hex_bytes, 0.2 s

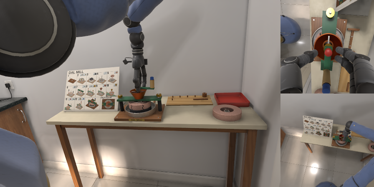R -33 255 899, -6 100 1, 25 1 97, 54, tips 0 -41 176, 15 36 178, -15 36 178. Base. Camera 428, -4 32 95, 99 12 0

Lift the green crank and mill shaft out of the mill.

7FE807811800800800C838008588018007A58018007A5801800800800
